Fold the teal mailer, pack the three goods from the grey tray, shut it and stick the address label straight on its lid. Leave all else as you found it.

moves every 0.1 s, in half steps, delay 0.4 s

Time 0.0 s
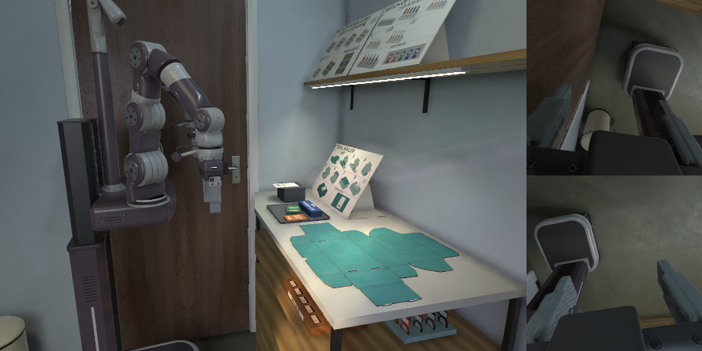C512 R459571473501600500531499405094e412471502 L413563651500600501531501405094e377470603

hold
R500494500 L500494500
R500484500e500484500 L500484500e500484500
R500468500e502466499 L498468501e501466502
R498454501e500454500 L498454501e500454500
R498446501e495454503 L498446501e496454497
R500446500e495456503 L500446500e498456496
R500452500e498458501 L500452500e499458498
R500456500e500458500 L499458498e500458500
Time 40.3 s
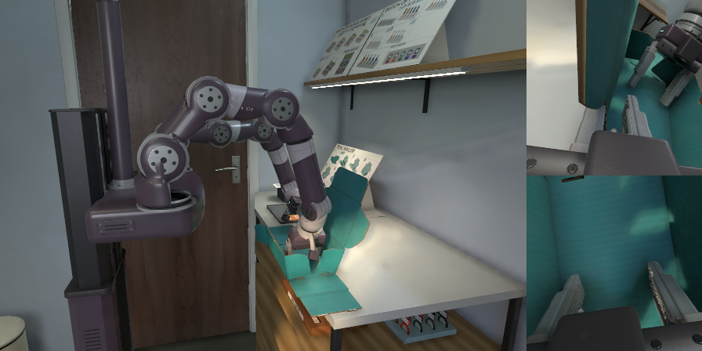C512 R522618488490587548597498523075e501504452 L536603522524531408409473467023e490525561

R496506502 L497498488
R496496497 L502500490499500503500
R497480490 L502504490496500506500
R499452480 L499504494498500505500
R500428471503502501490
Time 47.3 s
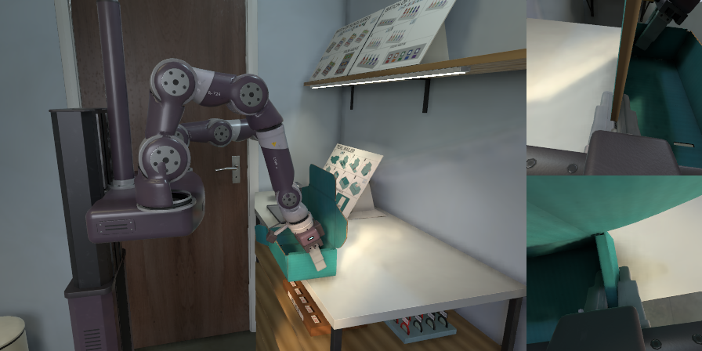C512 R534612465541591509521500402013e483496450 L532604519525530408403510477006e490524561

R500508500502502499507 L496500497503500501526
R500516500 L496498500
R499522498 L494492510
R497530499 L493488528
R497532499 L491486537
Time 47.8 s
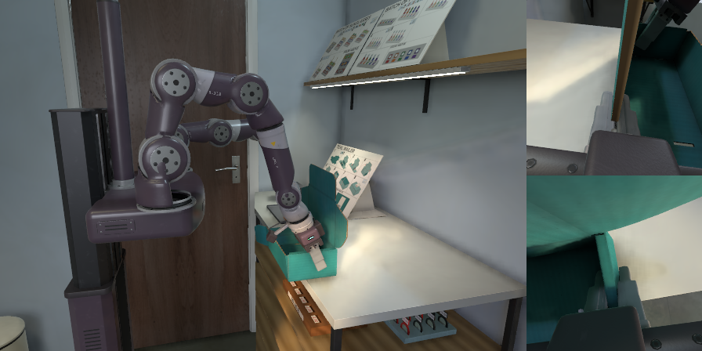C512 R534612465541591509521500402013e483496451 L532604519525530408403510477006e490524561

R496530495498502501507 L492486539499500498500
R497528495 L491486537
R497522495 L491486536499498503500
R497516495 L490486534496492515500
L490486534494486529496
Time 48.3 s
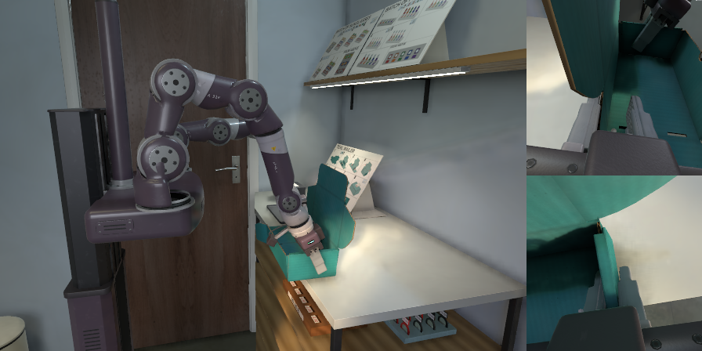C512 R534615466541590510521501402014e483500451 L530602525525531408403510477032e488523564

L492488535492480539500
L497494535491474546497
L505502533490472549500
L511512528491474551497
L518522520491474551500
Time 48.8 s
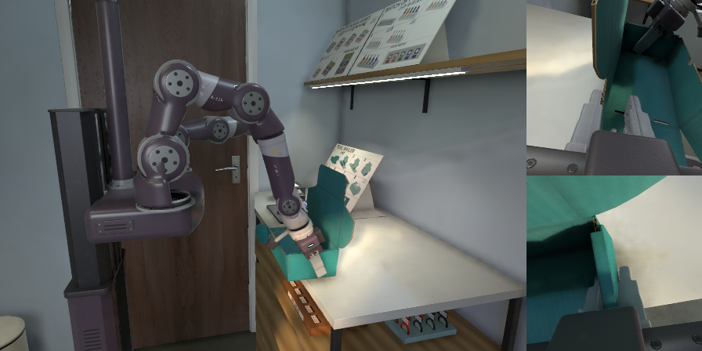C512 R534617466541591509521500402014e484501451 L527598536529532410406492467028e484520571

L523528511491472551497
L523532502490472549500
L522532496490472549497
L521530488493472550500
L519528480493472550497
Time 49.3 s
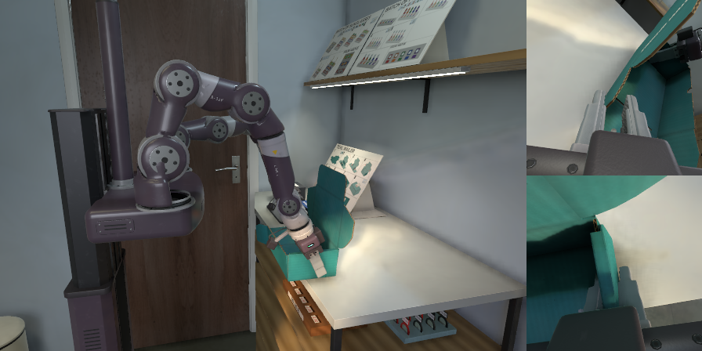C512 R534617466541591509521500402014e484501451 L530602543534537414427453451019e482520574

L516522472490472549500
L511516468490472549497
R497512495499500498500 L509510463491472551500
L501506464493474546497
L480502476496482529500
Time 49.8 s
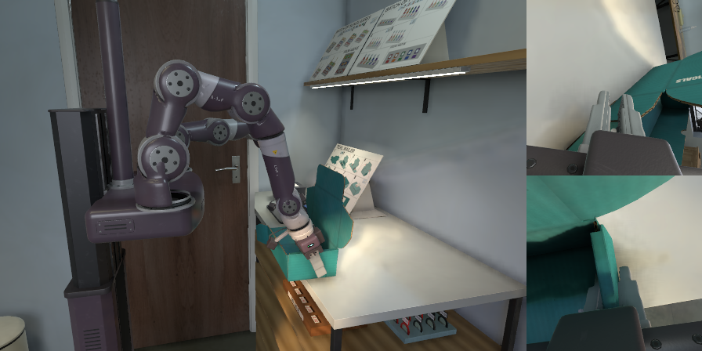C512 R534617466541591509521500402014e484501451 L536610541536546419470423443013e485524571

L460494490500492509497
L450492493502496499500
L447492483502494495500
L452494470502494495500
L457494456503494496500
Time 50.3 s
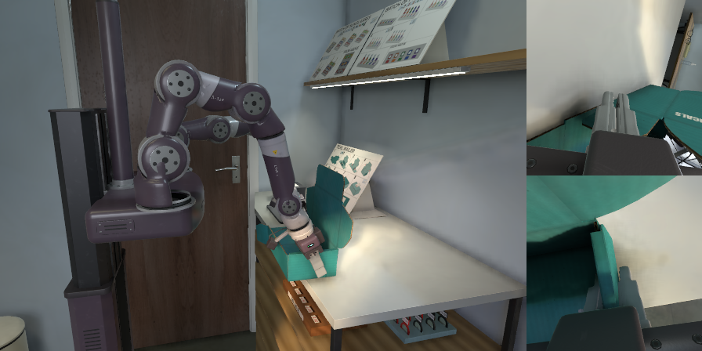C512 R534617466541591509521500402014e484501451 L535613534535553423511416447000e488521565

L469494444503494496500
L480496436503494496500
L498498436503494496500
L512498443502494495500
L520500450502494495500
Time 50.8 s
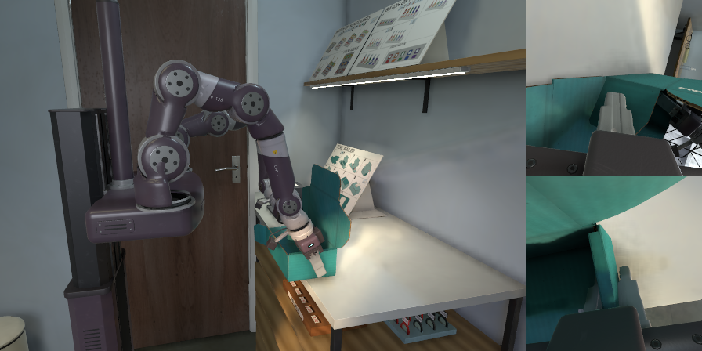C512 R534617466541591509522500402014e484502451 L523611527543553427512417446000e486513565

L528502457503494496500
L538502464503496496500
L542502473
L531500485499498498500
hold
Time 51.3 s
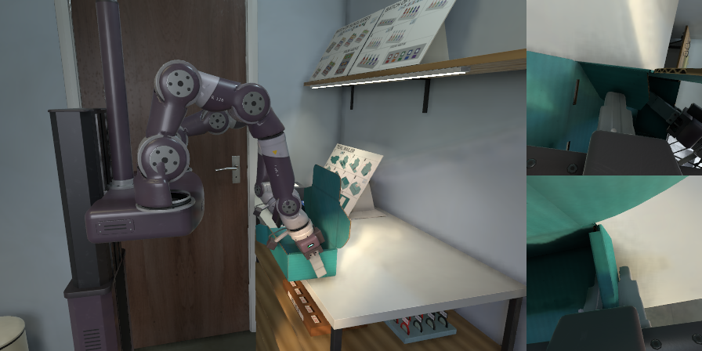C512 R534617466541591509520500402014e484501451 L525611513549553431512417445000e491512553

hold
hold
R496516497 L469496515501502502500
R496518497 L443494534499504503500
L444494554497508504500
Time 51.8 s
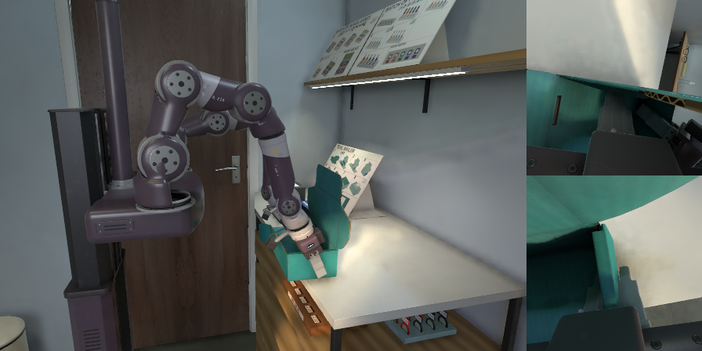C512 R534617465541591508519500402014e485501452 L532612508551553432512417445000e493513546

R496518497 L461496567495510504500
L458494589497506504500
L443490603
L424486601500498500500
L408488585502498499500
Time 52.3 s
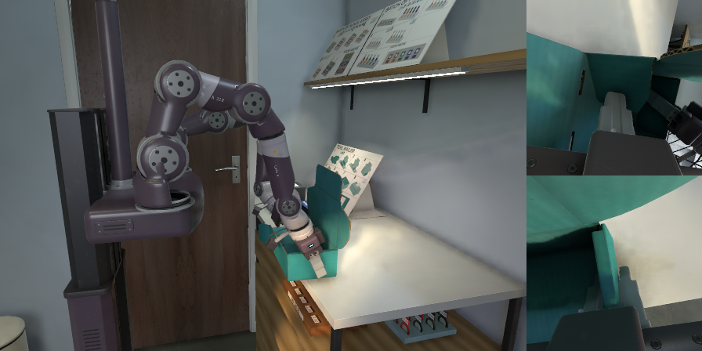C512 R534617466541591508520500402014e485501451 L523611517547553430511417445000e490512554

L390494544502498499500
L377500504502498499500
L371502480
L377504470502500499500
L421510442502498499500
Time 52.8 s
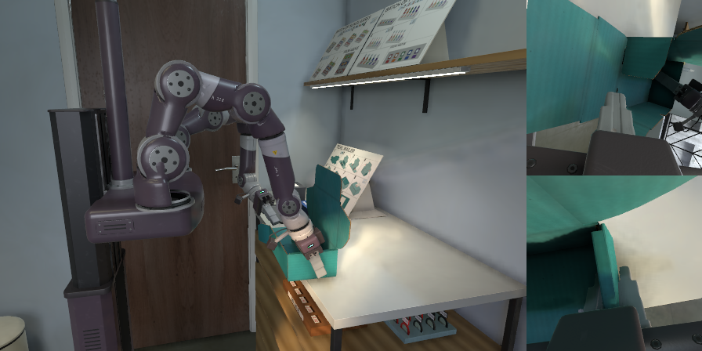C512 R534617466541591508520500402014e485501451 L503608541548553430511417445000e475509578

L476516414
L529520399501500502500
L562518408
L563510465502498499500
L554498525502498499500
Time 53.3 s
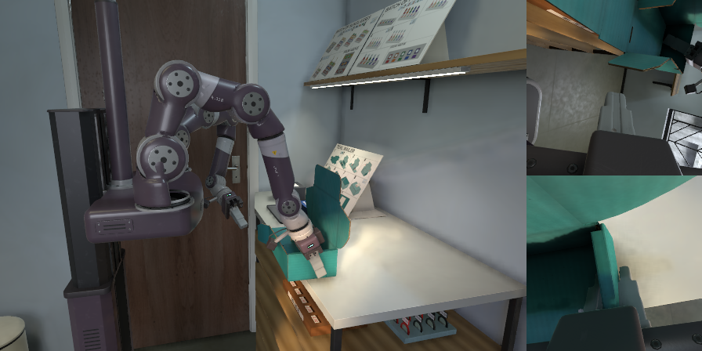C512 R534617466541591508520500402014e485502451 L477610532551552432511417445000e458513591

L553492546498502501500
L558492532495508504500
L565494511495512507500
L567492492495516509500
L561492470495516509500
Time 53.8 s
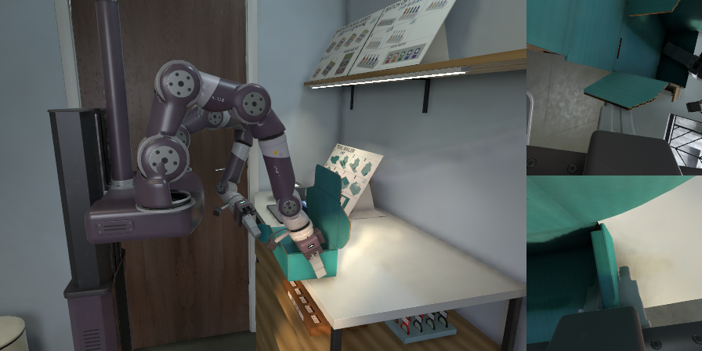C512 R534617466541591509520500402014e485502451 L491613523551553432512418444000e476517576

L554494456495516509500
L539496448496516511500
L523498447496516511500
L508500443495516509500
L492502442497516508500
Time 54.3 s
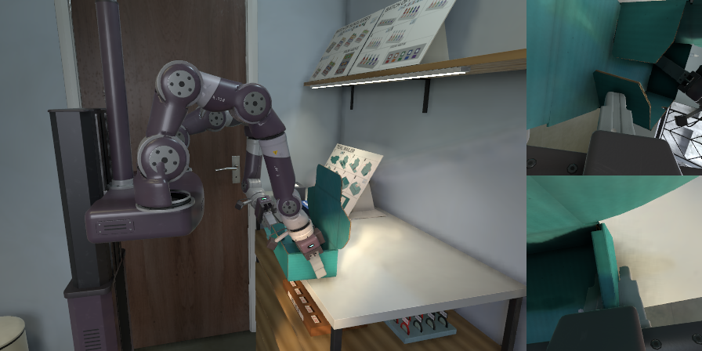C512 R534617465540591508519500402014e485501451 L507611523537553424511416447000e482512568

L477502442499512507500
L467502449500506504500
R498516496 L474502468
hold
hold
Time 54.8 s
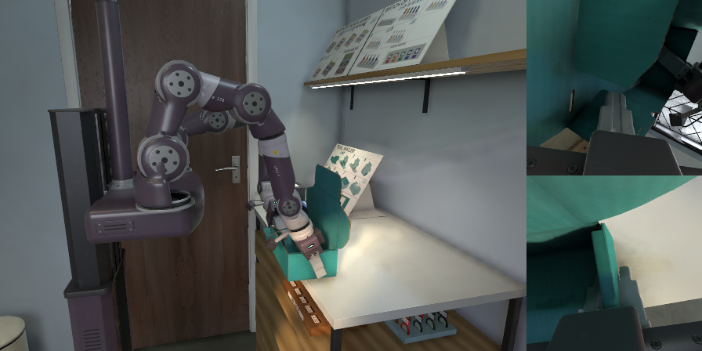C512 R534617466540591509521500402014e485501451 L510611508520553418511415448000e490512555

L497500499498502501500
hold
hold
R499518494 L519496526501496497500
L538494555502492495500
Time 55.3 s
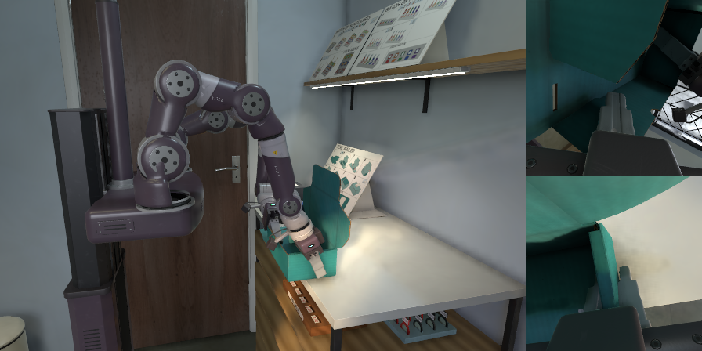C512 R534617466540591509522500402014e484502451 L506612503518553417511415448000e491512550

L529494570503486492500
L503498572502480490500
L464502573497478488500
L433506572489480487500
L417510571485482487500
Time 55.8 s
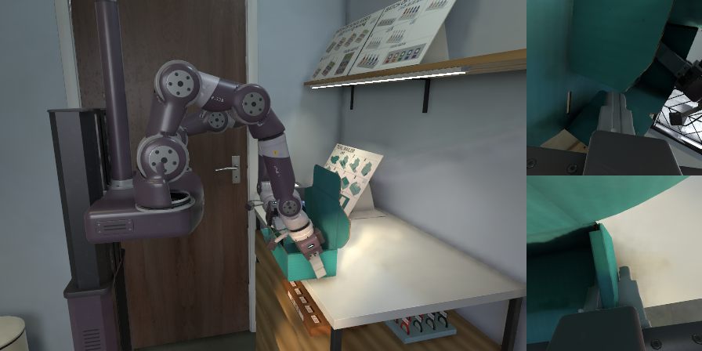C512 R534617466540591509521500402014e485502451 L511611511522553418511415448000e490512554

L412514562486482489500
L409528546486482489500
L416544529484482490500
L457570516484482490500
L509582509486480489500
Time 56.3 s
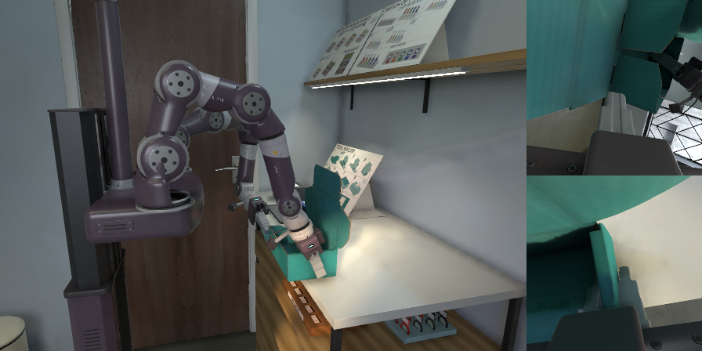C512 R534617466540591509521500402014e485502451 L497612530542543420510411457000e477517577

L563556512486480489500
L592518516487482491500
L570500511493488495500
L529498504
hold
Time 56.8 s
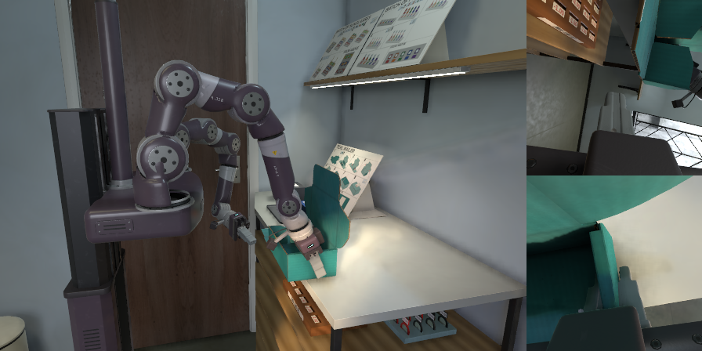C512 R534617466541591509521500402014e485502451 L486628537559527424507404472000e458542593

hold
hold
L501500497500500500500
R500518496501500497490 L501478497503500501500
R500514496 L501440497510502502500
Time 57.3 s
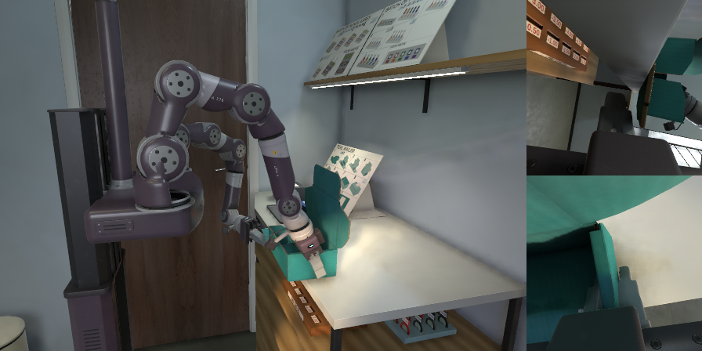C512 R534617466540591509521500402014e485502451 L498628540565521427505403477000e463548588

R500512496 L508416498517500503515
L520414495524498504500
L537422493529498504540
L555430494531498505535
L566438486530496503535
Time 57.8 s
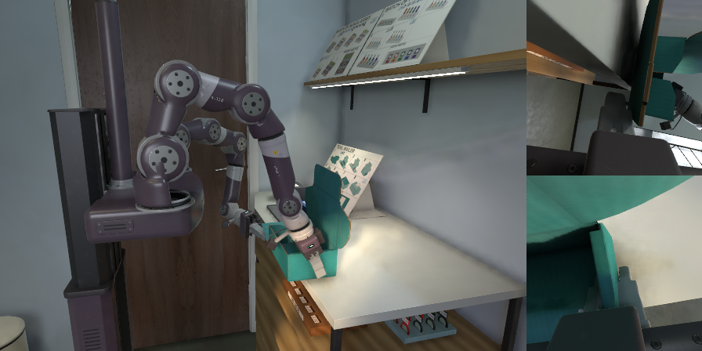C512 R534618466540591509520501402013e485502451 L498620540565525428506404472000e464541589

L567444472525496501500
L554454461513500500500
L540464450502502499500
L530474443496502500500
L528478442492502502500
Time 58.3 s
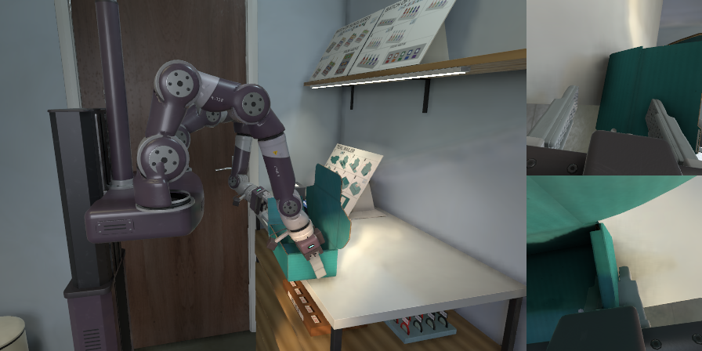C512 R534618466540591509520501402013e484502451 L510602538566546440511415448079e473509578

L525484446494504501500
L523498451495502498500
L518506458503500501493
L511510463515502504500
L507512468529504506504
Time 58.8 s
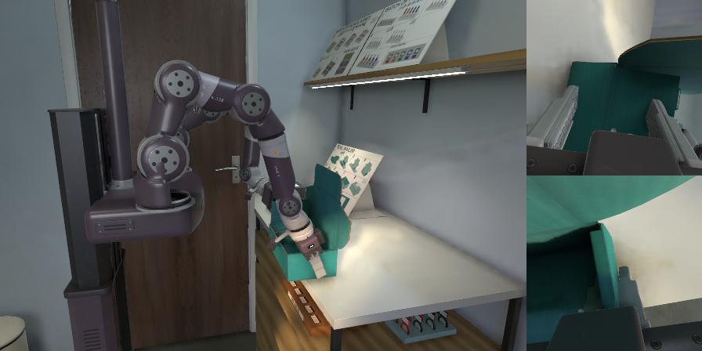C512 R534618466540591509520501402013e485502451 L520594525564547439512416448079e481499561

L504516471540504510500
L503522474545504514500
L502526477545504516500
L500530478543504515497
L502534481540504514500
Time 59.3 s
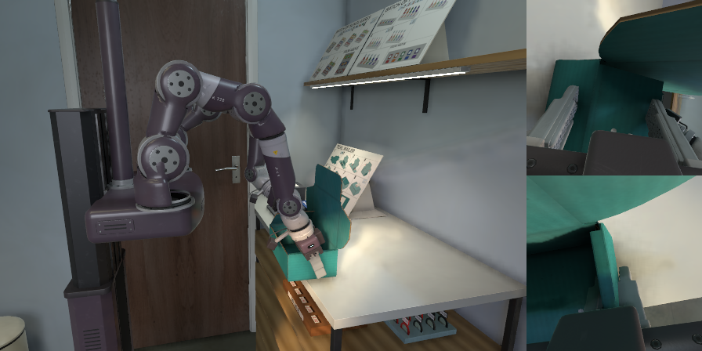C512 R534618465540591508520500402013e485502451 L524596516562556445513424437079e484496549

L502538486535504512491
L500540491532504511500
L501540493529502508487
L500540500526502508500
L500540500523502507483
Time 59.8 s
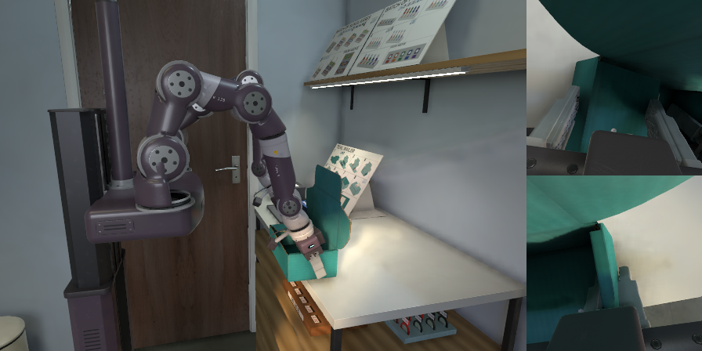C512 R534618465540591508520499402013e485501451 L525602513551582473519459411069e483487530

L498540505523500507500
L500534504520500506490
L499518512518500505486
L499508512512500503490
L498500514505500502490
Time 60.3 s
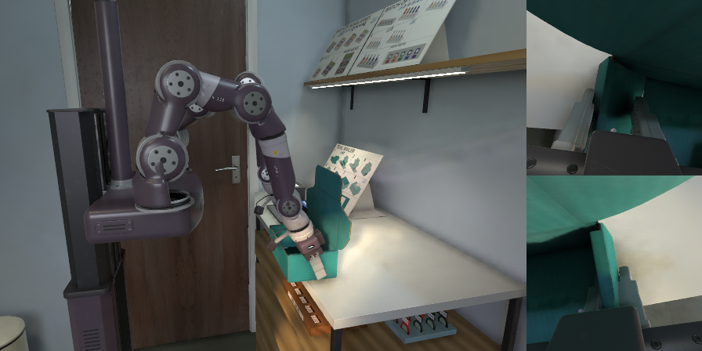C512 R534618464540591508520500402013e486501451 L524610515544590498520487403042e484490519

L496498515500500500490
L497502512501498502490
L498502510503498501490
L500504509505500502490
L499504507507500501490
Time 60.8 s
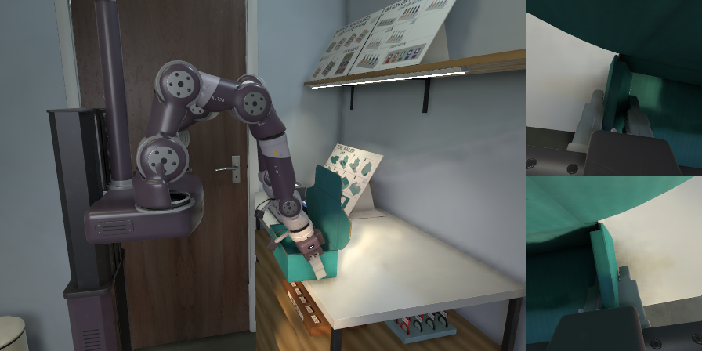C512 R534618464540591508520500402013e485501451 L524611517542591508520499402024e485492515

L499504507507498501490
L498504505505498502491
L498506505507498501491
hold
hold
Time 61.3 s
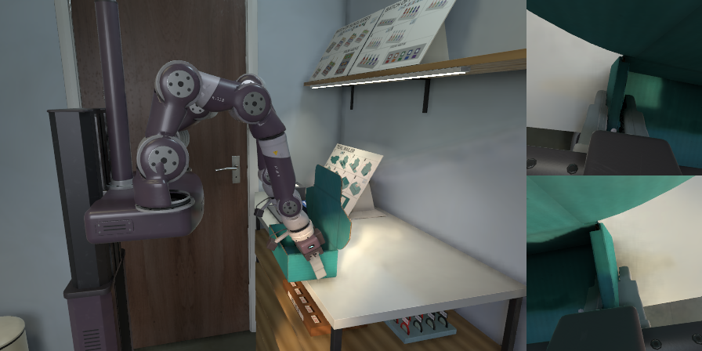C512 R534618465540591509520500402013e485501451 L523611518542590506520497402018e485491517

hold
hold
L503502492507500501520
L505502482
L504514485505498502500
L499526498503498501463
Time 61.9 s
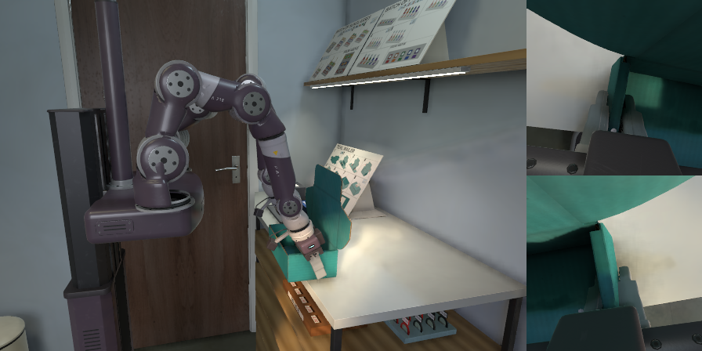C512 R534618465540591509521500402013e485502451 L523611518542590506520497402016e485491517

L497524508
L495510518
R502500499500500500500 L503500496
hold
hold
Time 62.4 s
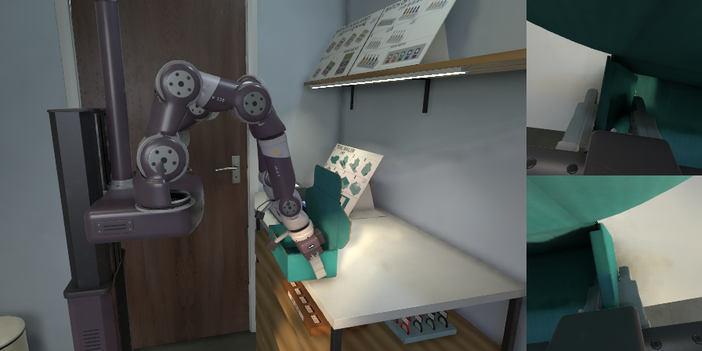C512 R534618465540591508521500402013e485501451 L524613516542591508521499402037e485493514

hold
hold
L499500485503500501521
L502502477505500502500
L502508481
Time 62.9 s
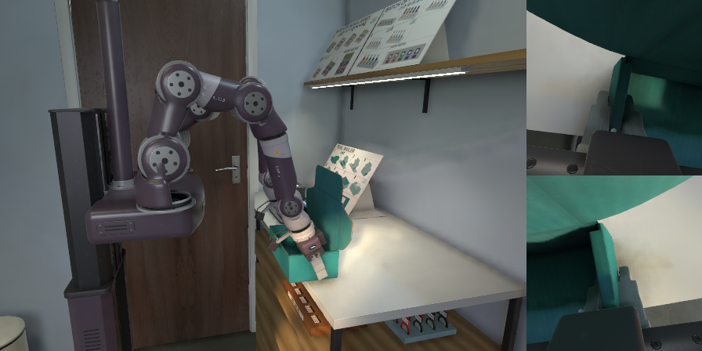C512 R534618464540591508521500402013e485501450 L524613518542590507520499402015e485493516

L501512493503500501490
L498512505500500500490
L497510512500500500490
L496508511500498500490
L498506505500498500490
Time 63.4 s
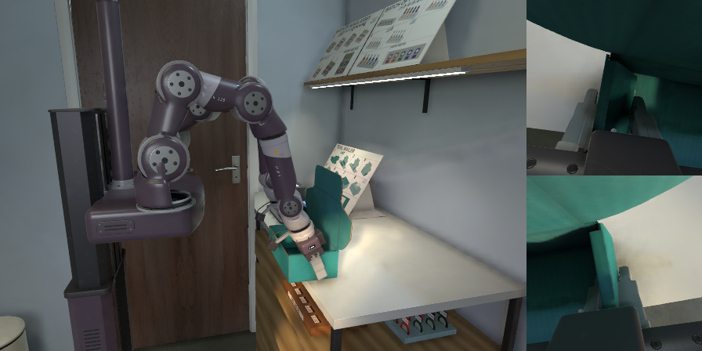C512 R534618464540591508521499402013e485501451 L524613515541591509521501402038e485493513

L499506503502498499490
L498506501503500501490
L499506498503500501491
L499506498504500500492
L499506498504498500492
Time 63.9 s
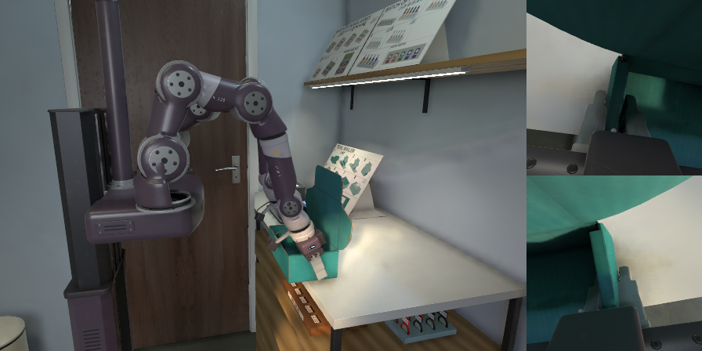C512 R534618464540591508521499402013e485501451 L524614517541591508520500402019e486494515

L498506496503498501493
hold
hold
hold
L500506496
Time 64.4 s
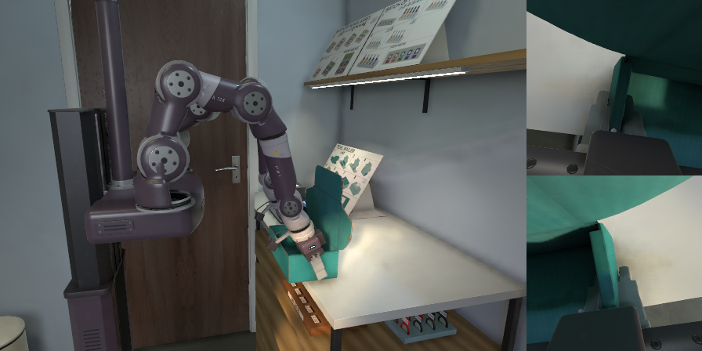C512 R534618464540591508521500402013e485501451 L524614518541591508520500402014e486494515

hold
R498502505502500499507 L500506496503500501507
R498510505501500497500 L500510496
R498518505502500495500 L500516496
R498520505 L500522496502498499500
L500526496
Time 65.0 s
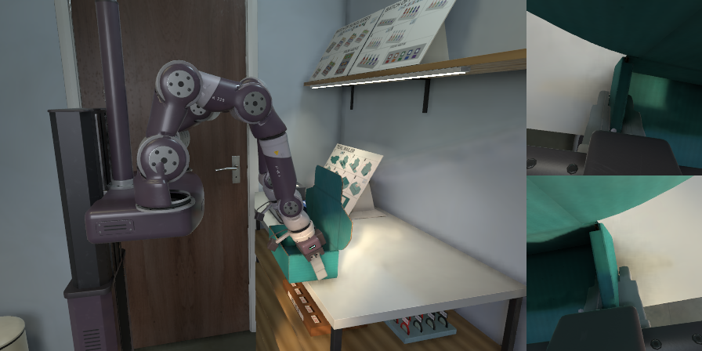C512 R534618464540592508521500402013e485501450 L523614518541591509520500402013e486494515

R502502499500500500500 L504502498500500500500
hold
hold
L497496499
hold
